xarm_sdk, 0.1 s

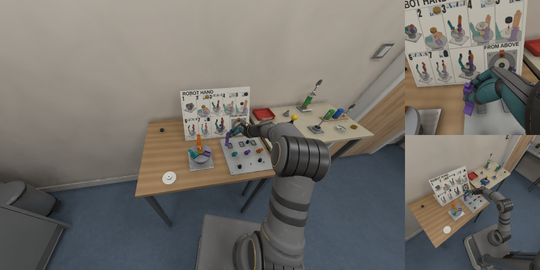R 561 108 91, -14 73 -66, 97 -4 -25, 11, tips 12 29 106, 18 54 107, 3 52 107. Base. Head 9 46. Camera 20 171 636, 69 11 -72, 15 -99 0
arm.set_servo_cartesian([560.5, 108.4, 91.1, -159.2, -44.8, 72.8])
arm.set_gripper_position(118)
arm.move_thumb(12.1, 29.5, 105.7)
arm.move_index(17.8, 54.0, 107.0)
arm.move_middle(2.7, 52.4, 107.0)
base.move(0.0, 0.0, 0.0)
head.move(8.9, 45.7)

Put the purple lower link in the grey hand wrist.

arm.set_servo_cartesian([538.6, 119.9, 101.0, -165.8, -48.1, 62.1])
arm.set_gripper_position(0)
arm.move_thumb(12.6, 44.0, 101.3)
arm.move_index(17.4, 48.0, 105.5)
arm.move_middle(3.3, 44.6, 103.9)
base.move(-0.1, 0.2, 0.0)
